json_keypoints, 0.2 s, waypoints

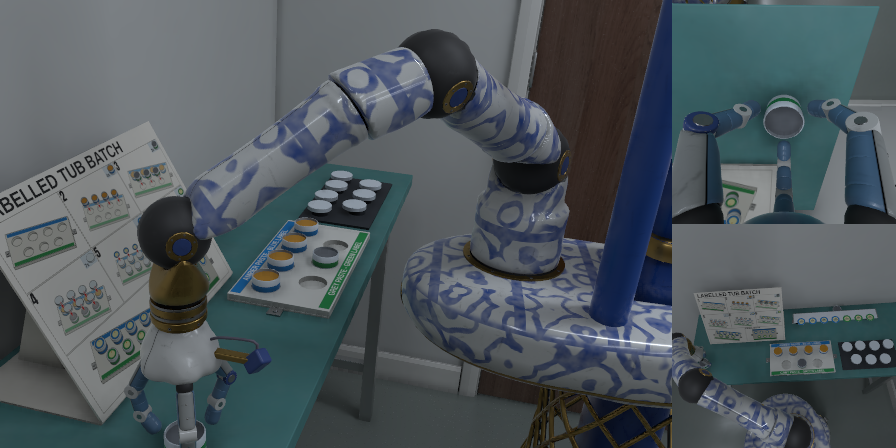R 447 427 36, 0 0 -100, 55 84 0, 60, tips 0 -38 146, 33 19 147, -33 19 146. Base. Camera 190 1014 578, 14 -91 -40, -98 -18 6
{"arm": {"points": [446.9, 426.9, 156.1, 424.6, 393.0, 36.2, 468.6, 460.2, 36.0], "thumb": [0.0, -38.2, 146.3], "index": [33.3, 19.0, 146.5], "middle": [-32.7, 18.9, 146.4]}, "base": [0.0, 0.0, 0.000]}

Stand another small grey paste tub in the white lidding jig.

{"arm": {"points": [446.8, 426.9, 149.8, 426.6, 396.2, 29.8, 466.7, 457.4, 29.7], "thumb": [0.0, -34.2, 146.3], "index": [29.3, 17.0, 146.5], "middle": [-28.8, 16.9, 146.4]}}
